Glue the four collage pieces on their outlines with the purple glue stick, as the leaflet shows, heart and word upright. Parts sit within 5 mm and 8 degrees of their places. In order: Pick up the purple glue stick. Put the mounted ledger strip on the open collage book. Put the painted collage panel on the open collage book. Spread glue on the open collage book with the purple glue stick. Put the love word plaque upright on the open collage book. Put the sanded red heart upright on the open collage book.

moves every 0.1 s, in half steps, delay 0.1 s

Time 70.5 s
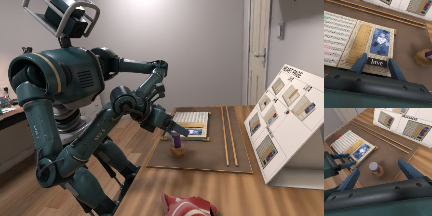C518 R505568393561565545560500420110e413580365 L507591438570569482476500403061e495533515

hold
L500496500
L498490500
L500488500
L500492500
L502494500
hold
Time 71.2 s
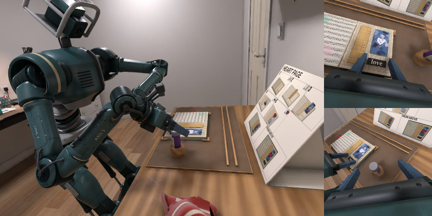C518 R505568393561565545560500420110e413580365 L506589439570569483476500403061e495532515

hold
L500500500500500500492
hold
hold
L500500500500500500492
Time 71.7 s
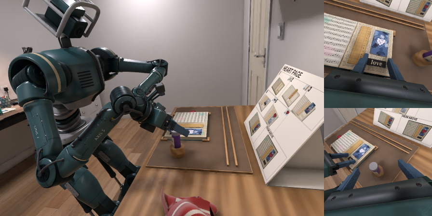C518 R505568393561565545560500420110e413580365 L507589439570569483476500403053e495532515

hold
L500500500500500500492
hold
hold
L500502500
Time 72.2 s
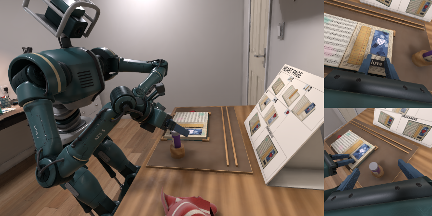C518 R505568393561565545559500420110e413580365 L507589439570569483476500403037e495532515

L500506500
L500512500
L500512500
L498510500
L498510500
